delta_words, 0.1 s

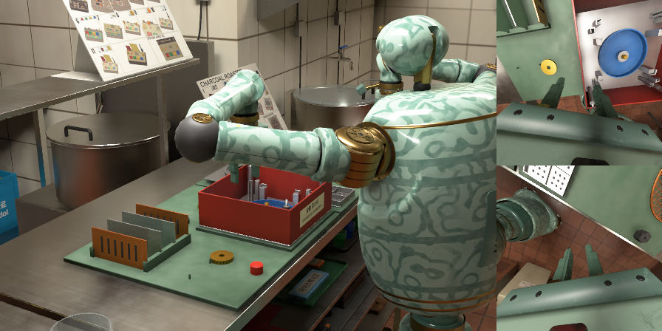R 403 530 1837, 1 100 0, -22 0 97, 25. L -12 528 1483, 0 100 0, 77 0 64, 54. Base. Camera 1567, 0 32 95, 100 1 0

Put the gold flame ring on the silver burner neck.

R right 0 L right 0 B502495556
